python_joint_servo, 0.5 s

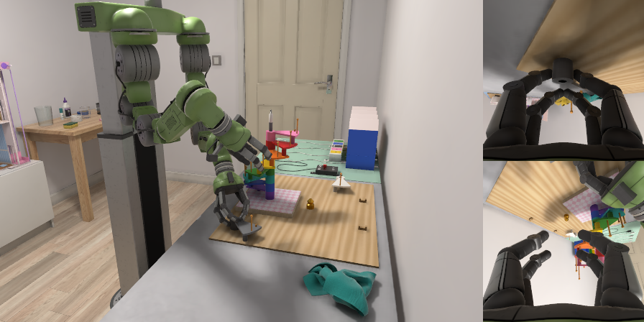R joints 36 -22 88 54 106 -144 -102, 497 -284 1013, 41 58 -71, -82 57 0, 44, tips 18 -30 147, 18 30 146, -18 29 146, -18 -30 147. L joints -55 0 33 68 16 -68 -67, 437 -290 820, 43 -54 -72, 78 62 0, 27, tips 19 20 146, 18 -23 146, -18 -6 147, -18 7 147. Torso joints 679. Base. Camera 762 -1156 1310, -32 89 -31, 94 33 -1
right.servo_j([0.633, -0.384, 1.529, 0.941, 1.859, -2.519, -1.779])
right.gripper.move(0.044)
right.move_thumb(0.018, -0.030, 0.147)
right.move_index(0.018, 0.030, 0.146)
right.move_middle(-0.018, 0.029, 0.146)
right.move_ring(-0.018, -0.030, 0.147)
left.servo_j([-0.956, -0.001, 0.583, 1.193, 0.280, -1.187, -1.176])
left.gripper.move(0.027)
left.move_thumb(0.019, 0.020, 0.146)
left.move_index(0.018, -0.023, 0.146)
left.move_middle(-0.018, -0.006, 0.147)
left.move_ring(-0.018, 0.007, 0.147)
torso.move(0.679)
base.move(0.000, 0.000, 0.000)

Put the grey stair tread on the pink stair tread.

right.move_index(0.018, 0.031, 0.147)
right.move_ring(-0.018, -0.030, 0.146)
left.gripper.move(0.009)
left.move_thumb(0.019, -0.004, 0.136)
left.move_index(0.018, 0.011, 0.130)
left.move_middle(-0.018, 0.028, 0.124)
left.move_ring(-0.018, -0.028, 0.125)
